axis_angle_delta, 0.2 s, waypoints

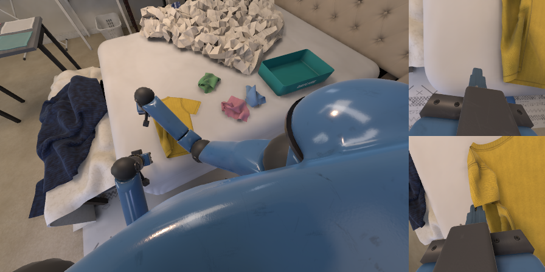R 639 27 86, 41 11 -91, -19 -96 -20, 3. L 418 124 56, 49 -10 -87, -21 -98 0, 0. Base. Camera 88 -29 691, 42 -21 -88, -45 -89 0

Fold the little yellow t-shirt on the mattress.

right position: -0.3 2.2 0.0; rotation: -0.89 0.13 -0.44 3.5; gripper: 0.2
left position: 0.0 0.0 0.0; gripper: 0.0
base: 0.0 0.0 0.0
